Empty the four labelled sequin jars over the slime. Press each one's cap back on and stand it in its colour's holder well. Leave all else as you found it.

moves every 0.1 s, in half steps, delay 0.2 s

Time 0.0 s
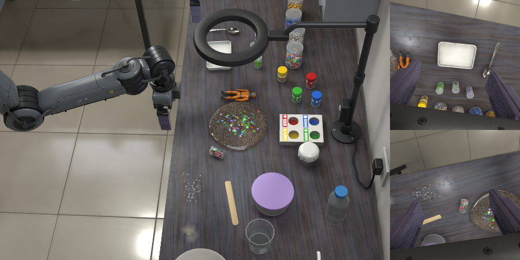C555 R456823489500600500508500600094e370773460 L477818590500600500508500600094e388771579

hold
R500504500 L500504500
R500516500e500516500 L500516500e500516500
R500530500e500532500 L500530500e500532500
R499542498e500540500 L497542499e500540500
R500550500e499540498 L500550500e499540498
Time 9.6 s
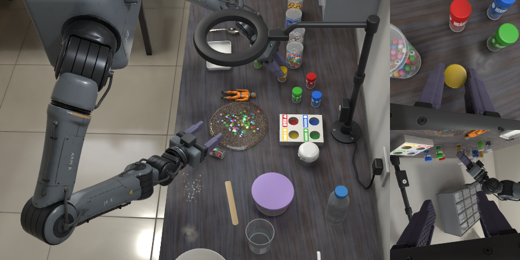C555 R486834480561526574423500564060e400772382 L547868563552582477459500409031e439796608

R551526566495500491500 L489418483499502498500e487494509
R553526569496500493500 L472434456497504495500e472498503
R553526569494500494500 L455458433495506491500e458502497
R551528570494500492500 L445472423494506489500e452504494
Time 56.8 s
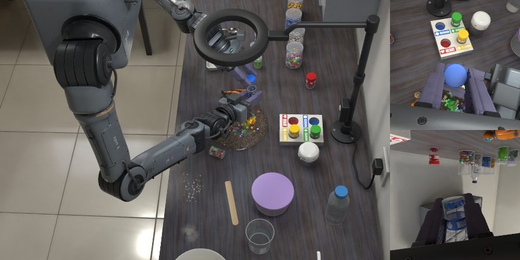C555 R521850527565523572424525561028e431802423 L517832525562571465451500413031e426791614

R485510492440480434500
R481512494439480433500
R477516492438478431500
R476520490439478433500e527490483 L501500502
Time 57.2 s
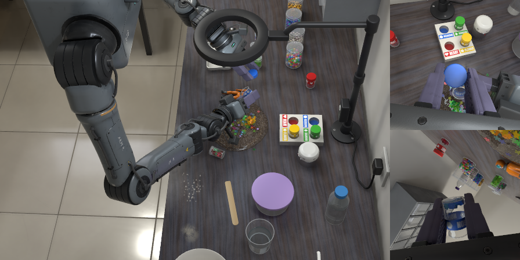C555 R519851526565523572440574530028e436800419 L519830528562571465451500413031e427790616

R476520490439480433500
R476518490442480433500
R477512487448482441500
R482508483455484449500
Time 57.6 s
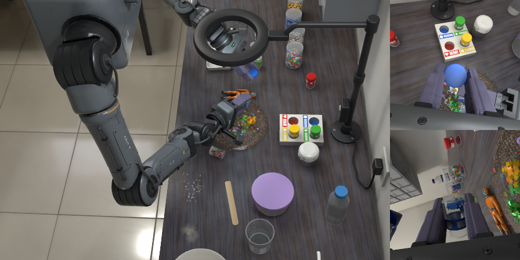C555 R513855523565523572487597481028e441798416 L519830528562571465451500413031e427790616

R483504482460486455500
R483504482461486457500
R483504482461486457500
R485502481462488459500
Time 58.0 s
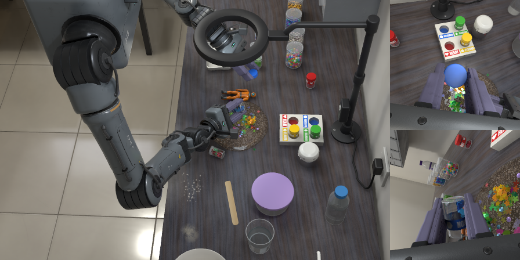C555 R509857520565523572529581449028e444796413 L519830528562571465451500413031e427790616

R484502479462488459500
R483502480464486458500
R487502484471488466500
R490502490479494477500
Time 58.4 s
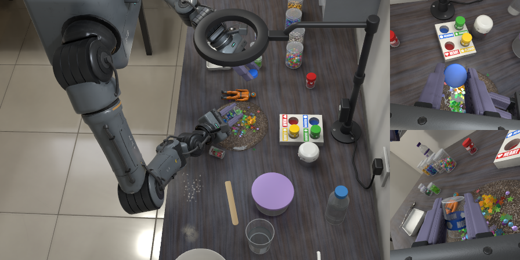C555 R505858515565523572556549433028e446794409 L519830528562571465451500413031e427790616

R495500496489496488500
R500500500499500498500
R507498505516506517500
R512494510533512537500
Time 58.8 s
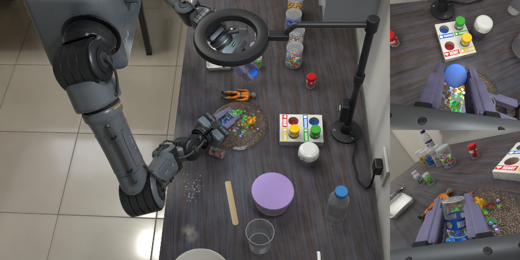C555 R503858513565523573568525431028e447793407 L519830528562571465451500413031e427790616

R516492514547516554500
R520492517558520567500e491506509
R526490518563522571500e490508512
R526490518564522570500e484512513 L500500500
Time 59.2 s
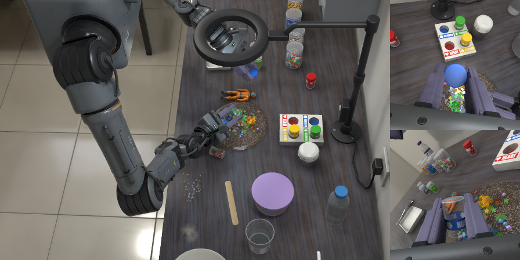C555 R505857515565523572552556436028e444794408 L519830528562571465451500413031e427790616

R524486519564522570500
R524482519563522571500
R526480518563522571500 L498504496498500496500
R526482518563522571500 L497508495495500491500
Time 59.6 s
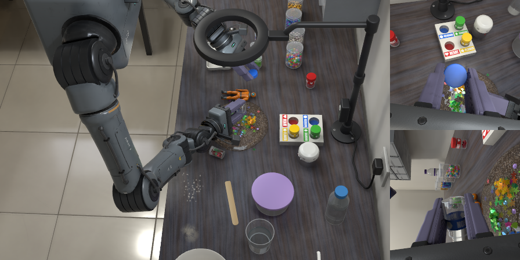C555 R511855519565523572500596470028e441796411 L519830528562571465451500413031e427790616

R524482519565522572500 L494514492493500488500
R523484517565522572500 L492518493492500484500
R520490517563522571500 L493518490491500482500
R518494513561522567500 L493518490491500482500e469500489
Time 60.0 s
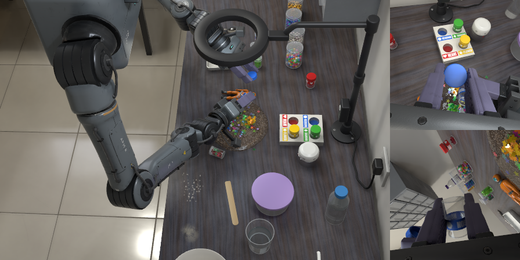C555 R517850523565523572448582521028e437799415 L518831527565566463451500413031e424790616

R515496510551518557500 L494514492492500486500e476500490
R510498506538512541500 L495508496495500491500e486500496
R506498503520506521500 L499504498
R503498501506502506500 L500502500499500498500
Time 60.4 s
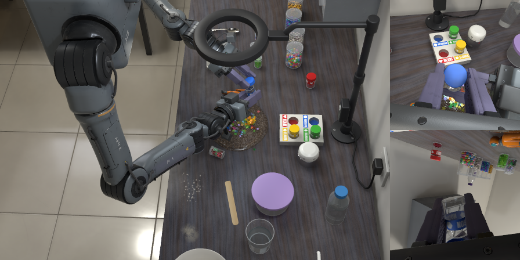C555 R521849526565523572425530558028e433801421 L517835525573555459451500413031e418790614

L500500500
R500500500500500500500
hold
hold
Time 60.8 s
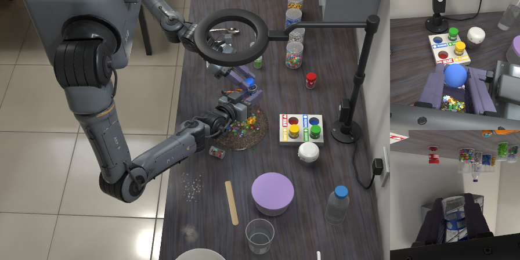C555 R521849527565523572424517563028e432802423 L516836525574553459451500413031e418790614

hold
hold
hold
hold
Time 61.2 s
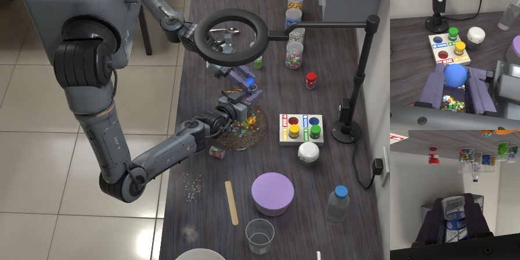C555 R521849527565523572424517563028e432802423 L516836525574553459451500413031e418790614

hold
hold
hold
hold
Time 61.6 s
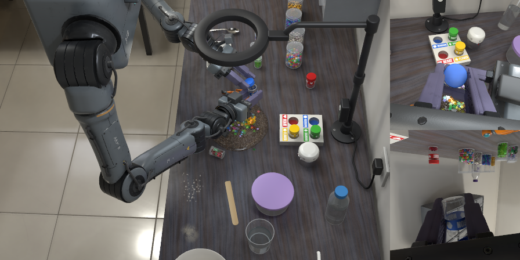C555 R521849527565523572424517563028e432802423 L516836525574553459451500413031e418790614

hold
hold
hold
hold
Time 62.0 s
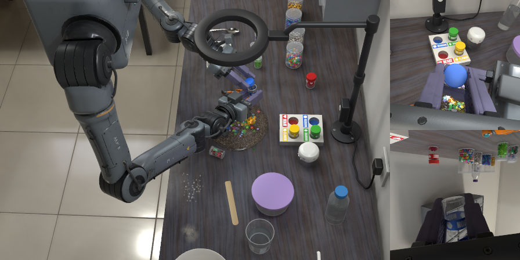C555 R521849527565523572424517563028e432802423 L516836525574553459451500413031e418790614

hold
hold
hold
hold
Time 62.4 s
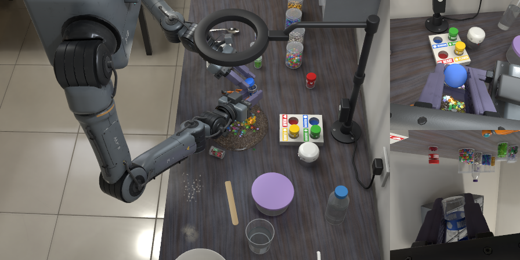C555 R521849527565523572424517563028e432802423 L516836525574553459451500413031e418790614

hold
hold
hold
hold
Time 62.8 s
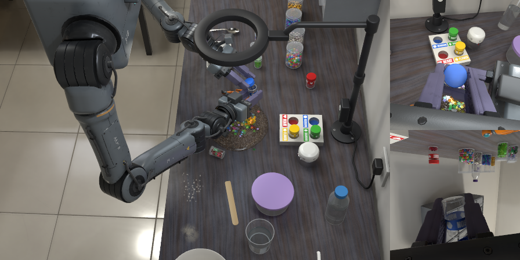C555 R521849527565523572424517563028e432802423 L516836525574553459451500413031e418790614

hold
hold
hold
hold
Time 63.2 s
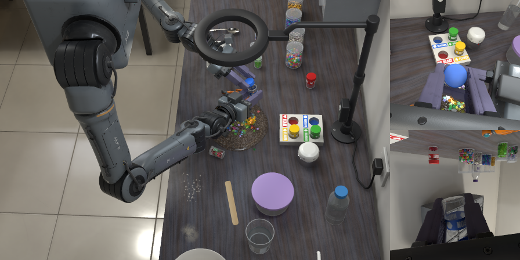C555 R521849527565523572424517563028e432802423 L516836525574553459451500413031e418790614

hold
hold
hold
hold
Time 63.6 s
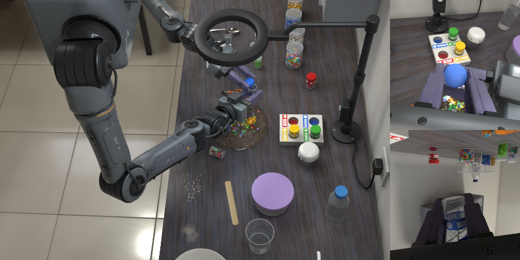C555 R521849527565523572424517563028e432802423 L516836525574553459451500413031e418790614

hold
hold
hold
hold
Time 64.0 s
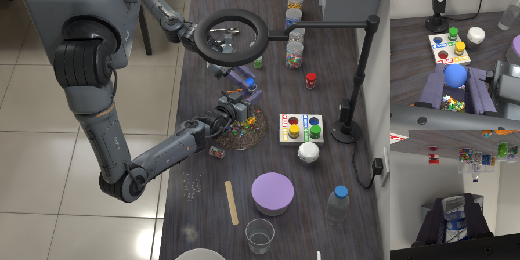C555 R521849527565523572424517563028e432802423 L516836525574553459451500413031e418790614

hold
hold
hold
hold
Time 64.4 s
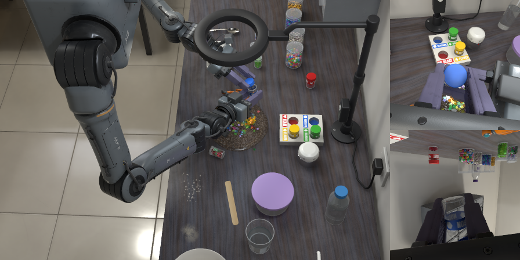C555 R521849527565523572424517563028e432802423 L516836525574553459451500413031e418790614

hold
hold
hold
hold
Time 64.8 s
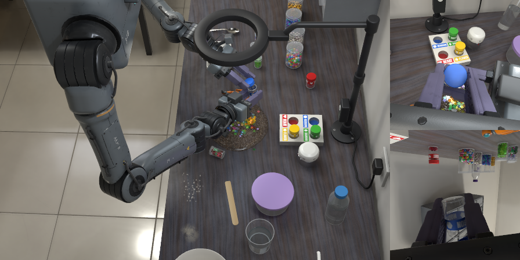C555 R521849527565523572424517563028e432802423 L516836525574553459451500413031e418790614

hold
L503510501
L505518502
L504518500
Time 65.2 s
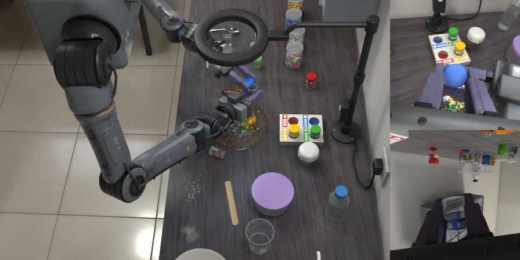C555 R521849527565523572424517563028e432802423 L516836525574553459451500413031e418790614

L504514498
L505508497
L507502496501500502500
L509500495502500504500
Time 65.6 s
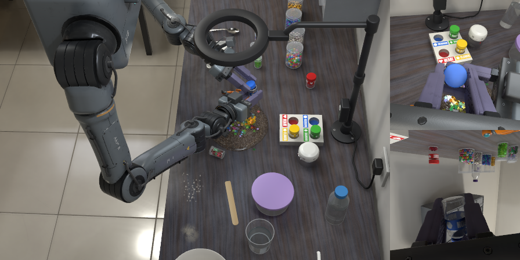C555 R521849527565523572424517563028e432802423 L517839525574553459451500413031e418791613

L507500496504500507500
L505502497508500514500
L504504498510500519500
L502506499511500521500
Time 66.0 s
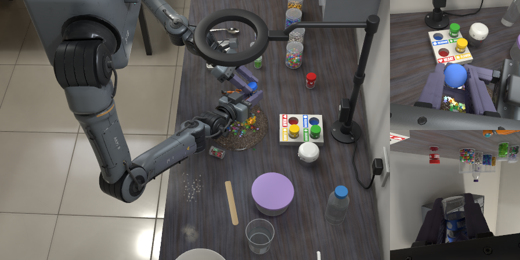C555 R522849526565523572424517563028e432802423 L519840524572556460451500413031e420792612

L500506500510500519500e529506498
L500504500506500511500
hold
hold
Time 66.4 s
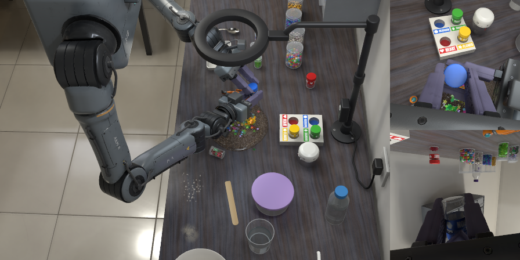C555 R522849527565523572424517563028e432802423 L519841524563570465451500413031e426793611

hold
hold
hold
hold
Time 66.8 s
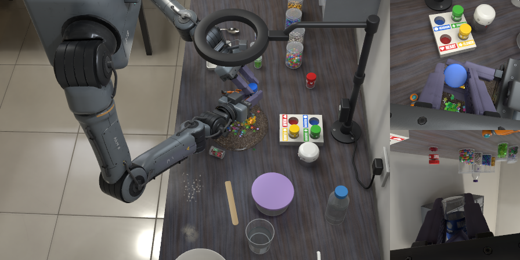C555 R521849527565523572424517563028e432802423 L519841524562571465451500413031e426793611

hold
R498494501 L502510499
R496488502 L502520499
R496482505 L503524501
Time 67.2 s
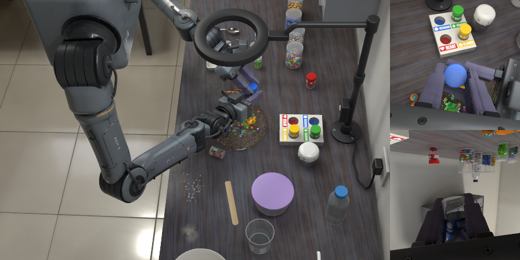C555 R521849527565523572424517563028e432802423 L519841524562571465451500413031e426793611

R497478506 L503526501504500503500
R498480508 L502518504
R498484508 L502510504
R498490505 L500500504
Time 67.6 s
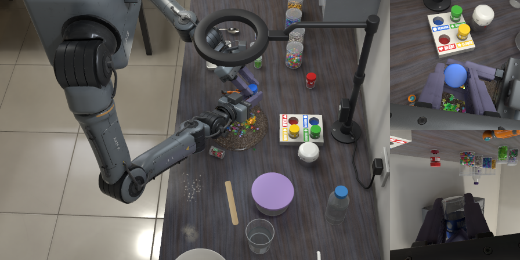C555 R521849526565525571424517563028e432802422 L519842524562570464451499413031e426793611

R499496503 L499492503
L500492500
hold
hold
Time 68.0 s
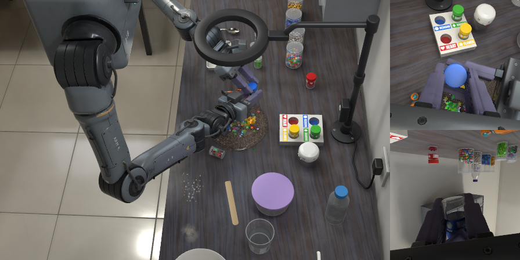C555 R521848527565523572424517563028e432802423 L518841524562571466451500413031e426793612

hold
hold
hold
hold
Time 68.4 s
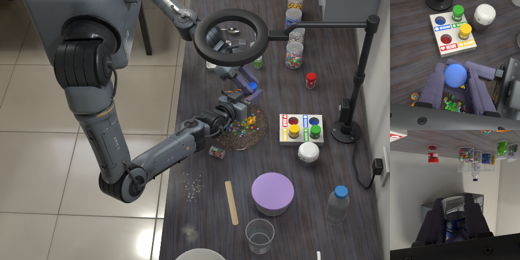C555 R521848527565522573424517563028e432802422 L519841524562571466451501413031e427793612

hold
hold
hold
hold
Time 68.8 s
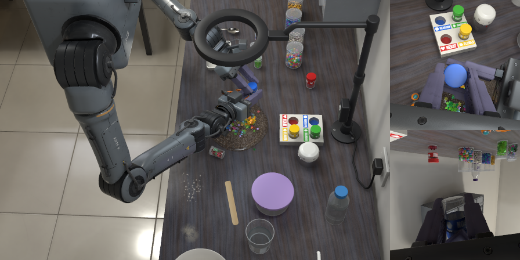C555 R521848527565522573424517563028e432802422 L519841524562571466451501413031e427793612

hold
hold
hold
R500506500498500501532
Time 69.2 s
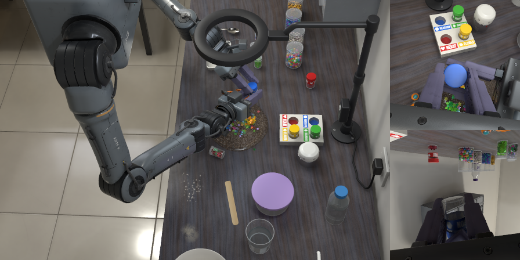C555 R521848527565522573424517563028e432802422 L519841524562571466451501413031e427793612

hold
hold
R499506498499500498500
hold
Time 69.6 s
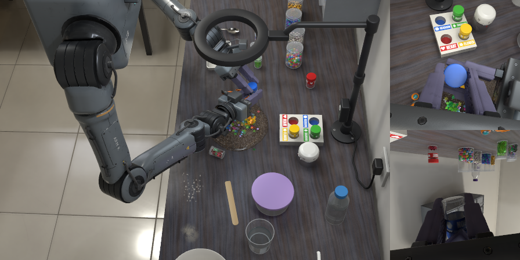C555 R521848527565523572424516563028e432802422 L519841524562571466451501413031e427793612

hold
R493500490 L506502503
R472500465e482490462 L526502511
R452498439 L549504510500498500500
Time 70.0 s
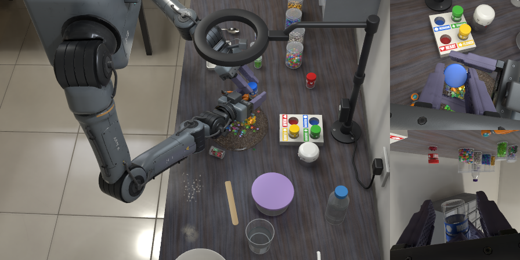C555 R521848527565522572424517563060e432802423 L519840524561571466451500413031e427793612

R442486424 L570510499502496504500
R441474423 L582516488504492507500
R446472433 L585522477504488507500e559530432
R460478451 L583524472504486507500e559528423
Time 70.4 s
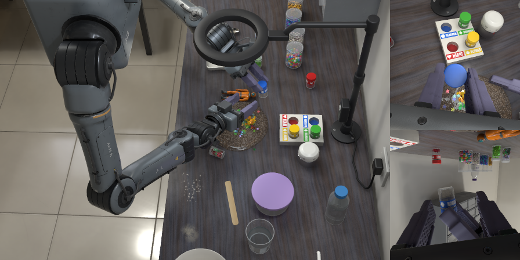C555 R512847515565523572424517563060e424798411 L529842526561572467452500412031e433795610

R481488476 L580526471503486510500
L583526472503486510500
L583524474505488509500
L576526473505488509500e567496430
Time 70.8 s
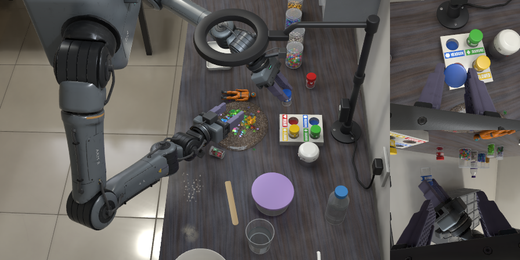C555 R503843504565523572424517563060e417792400 L545846521560576474460500408031e447801594

L564534475502490508500e557492436
L547542482500492504500e545492453
L526544493501494502500e526494473
L509536500
